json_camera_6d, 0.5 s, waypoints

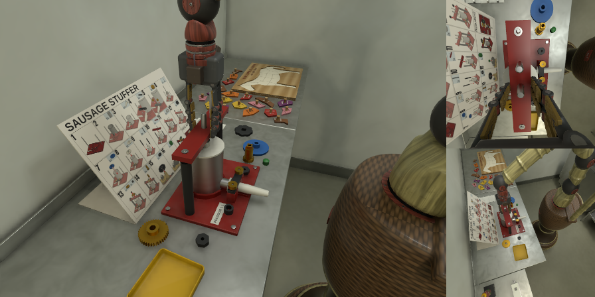R -50 -60 669, -1 81 58, 95 19 -24, 47. Camera 560, 2 -81 -58
{"arm": {"position": [-0.050, -0.060, 0.669], "rotation": [0.306, -0.551, 0.776, 0.952, 0.185, -0.244], "gripper": 0.047}}

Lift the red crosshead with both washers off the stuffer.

{"arm": {"position": [-0.044, -0.116, 0.621], "rotation": [0.307, -0.551, 0.776, 0.952, 0.189, -0.242], "gripper": 0.036}}
